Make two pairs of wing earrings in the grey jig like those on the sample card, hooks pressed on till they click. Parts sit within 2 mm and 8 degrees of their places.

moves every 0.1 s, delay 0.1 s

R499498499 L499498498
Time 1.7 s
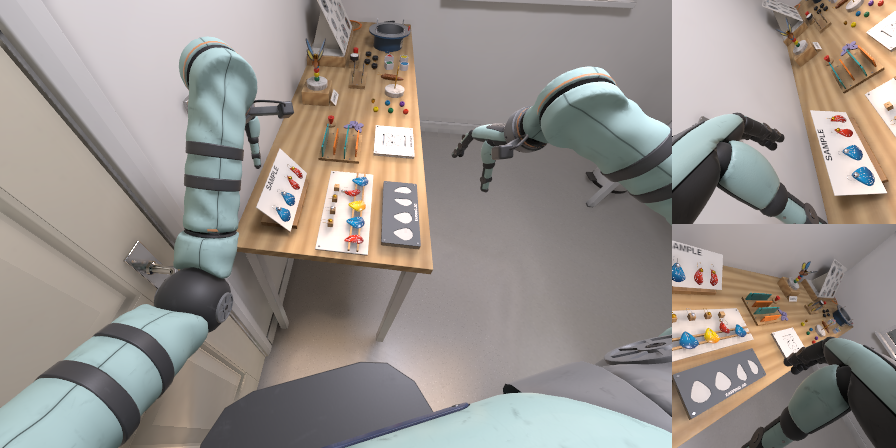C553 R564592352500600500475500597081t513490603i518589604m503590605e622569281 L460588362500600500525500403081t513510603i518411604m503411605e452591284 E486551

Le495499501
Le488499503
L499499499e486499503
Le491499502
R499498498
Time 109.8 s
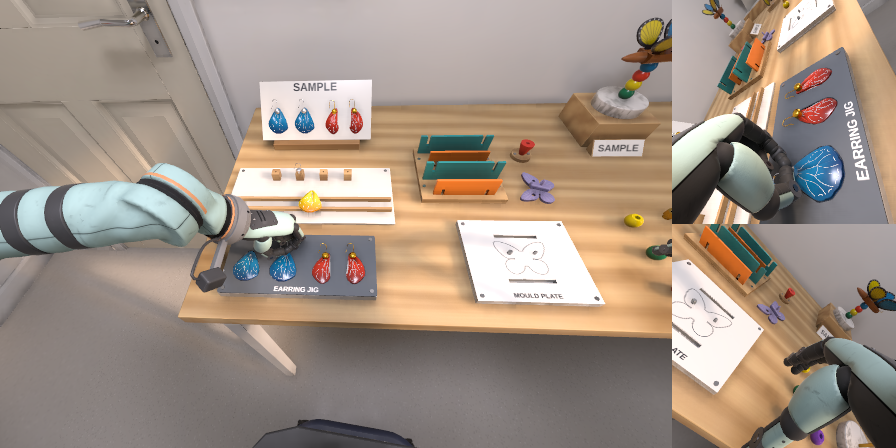C554 R601585284500600500514500599081t513490603i518589604m503590605e632551195 L473602308500600501416501446000t514466589i516458590m506463559e382555278 E509538

L499511500m500500497
hold
Lm500500497
hold
Lm500500498
L498509500t505477484i505520483m500500498
L498501500t503484490i503514490m500500501
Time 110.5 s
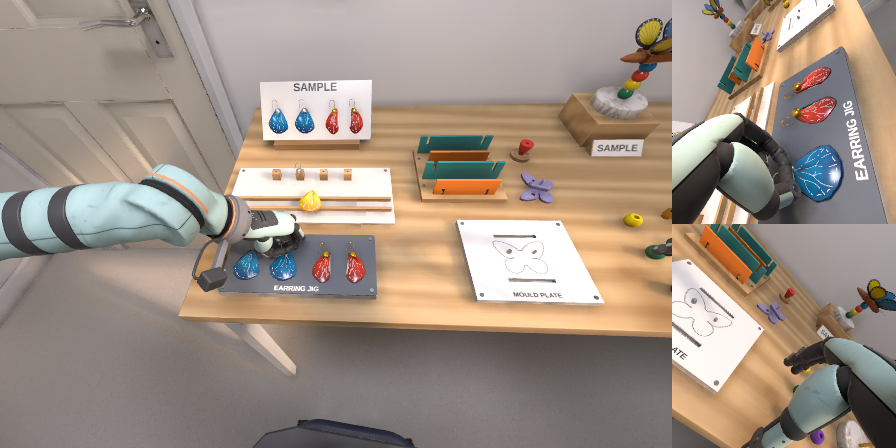C554 R601586284500600500514500599081t513490603i518589604m503590605e632551196 L473603308500600501416501446000t514466589i516458590m506463554e382555279 E509538

L499491501t501499499i500499499m500502503
L499484507500502500500t500510502i498488501m500501507
L500480515500503500500t500512502i498486501m500500505
L501483528500505500500m500500503
L502487540500507500500t500505500m500500502
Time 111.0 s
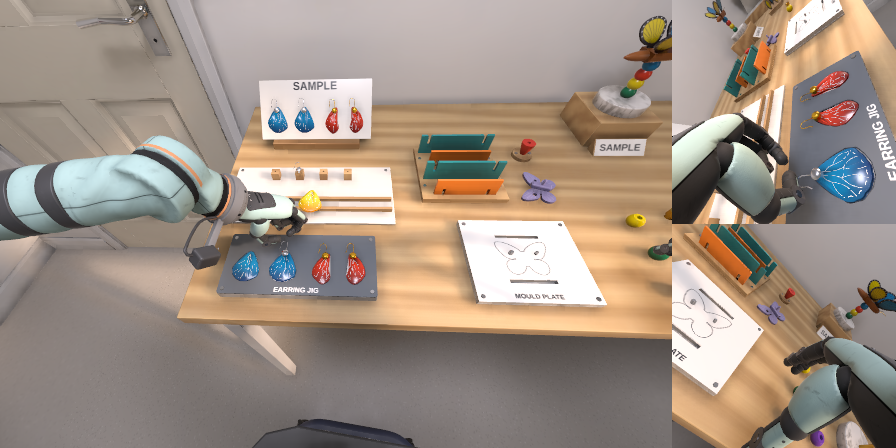C554 R601585284500600500514500599081t513490603i518589604m503590605e632551195 L473596315500600500413500450008t514475591i515446591m506464560e384551280 E509538

L503492547500508500500m500500503
L503495549501508500500
L502498549501509500500
L502500548501509500500
L502502544501508500500
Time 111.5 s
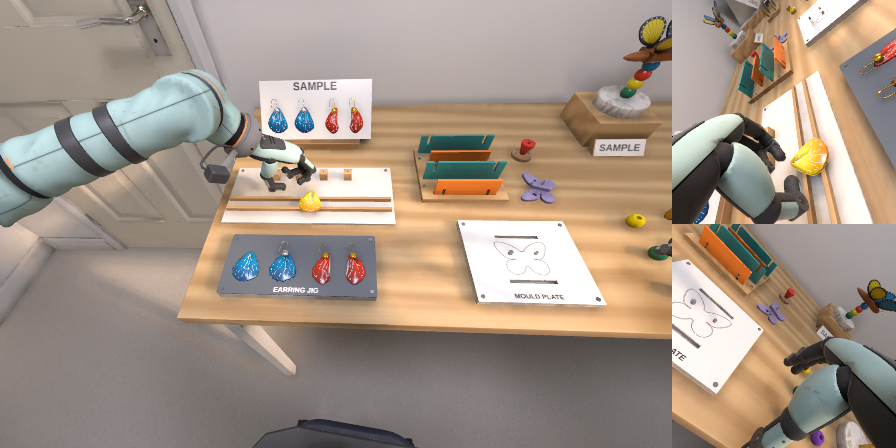C554 R601585284500600500514500599081t513490603i518589604m503590605e632551194 L475594342500600499406500466010t514477590i514444591m506464563e396556291 E509538

L502504538501508500500
L501506527501507500500
L500506516501506500500
L499504507
L499501502501501500500
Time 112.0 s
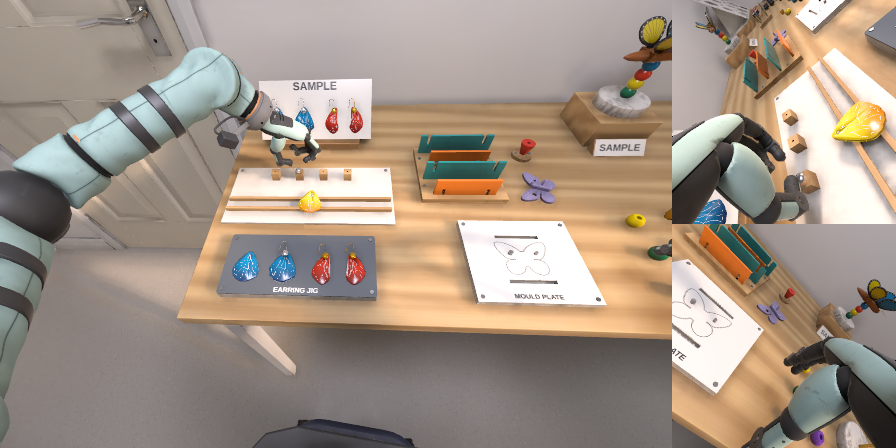C554 R601585283500600500514500599081t513490603i518589604m503590605e631551194 L475597355500600499403500477010t514477590i514444591m506464563e406559296 E509538

hold
hold
L500506499
L499512499
L499512499
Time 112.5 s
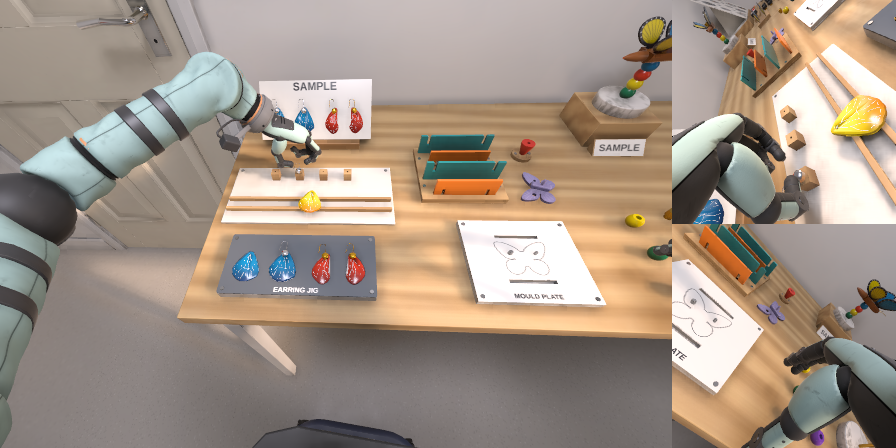C554 R601585284500600500514500599081t513490603i518589604m503590605e631551194 L475600356500600500403500478010t514477590i514444591m506464563e406561296 E509538

L499508499
L499504498
hold
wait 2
Lt500495500i500505500
hold
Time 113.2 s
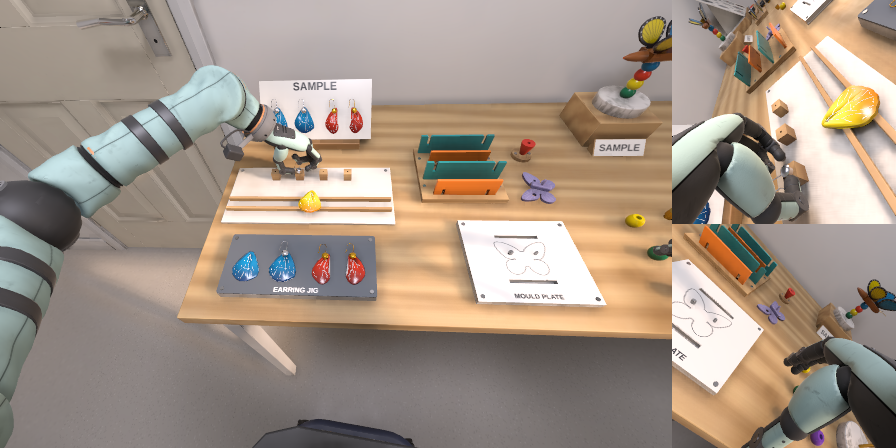C554 R601585284500600500514500599081t513490603i518589604m503590605e632551194 L475603356500600500403500477010t514477590i514444591m506464563e406563296 E509538

hold
L500498499t500502500i500505500
Li500505500
Li501505500
Li501505500
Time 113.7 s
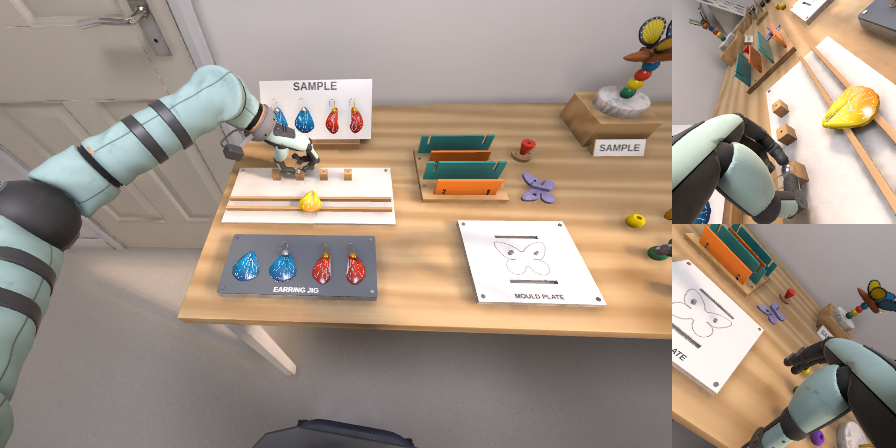C554 R601585284500600500514500599081t513490603i518589604m503590605e632551194 L476603356500600500403500478006t514476591i515452592m506464563e406563296 E509538

Li501505500
Lt501499500i499500500
Lt501497499i500501499m500500499
Lt500496498i500501498m500500497
Lt500496498i500503498
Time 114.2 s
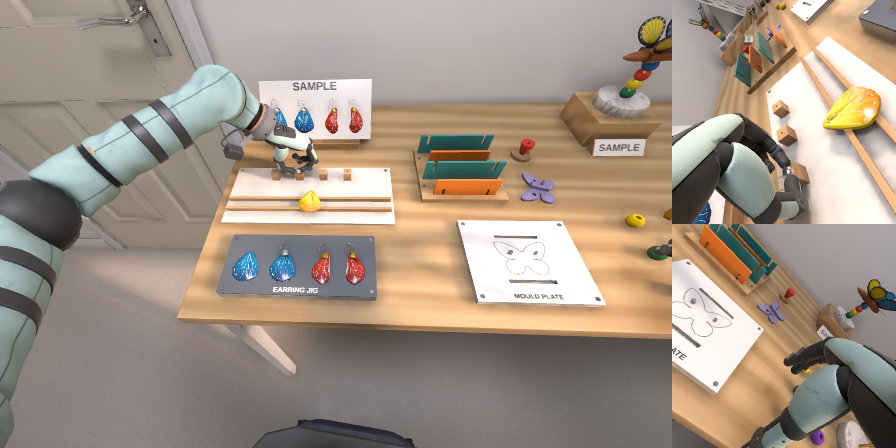C554 R601585284500600500514500599081t513490603i518589604m503590605e631551194 L476603356500600500403500478004t515476591i516454592m506464563e406563296 E509538

L499498499t500497499i501504499m500500497
L499496499m500500497
L498492496
L495487489m500500498
L491485477m500499498
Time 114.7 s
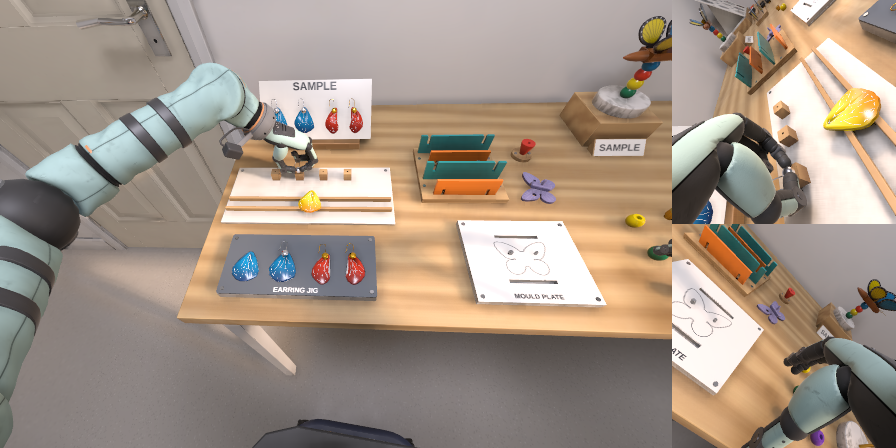C554 R601585284500600500514500599081t513490603i518589604m503590605e631551194 L475601355500600500403500478002t515474590i516455592m506464558e406562296 E509538

L486487463
L483490454
L481493450
L481497449
L481500448
